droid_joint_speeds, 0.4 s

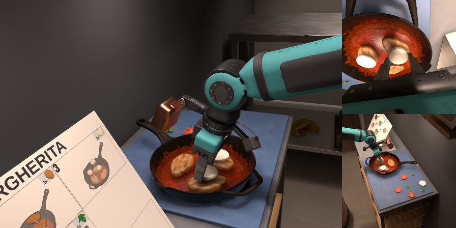R joints -15 1 107 0 55 0, 700 168 69, 27 7 -96, -26 97 0, 46. Camera 294 636 518, 66 -61 -44, -71 -70 -8

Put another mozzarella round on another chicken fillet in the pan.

[0.00, 0.01, 0.05, 0.00, -0.07, 0.00, 0.60]
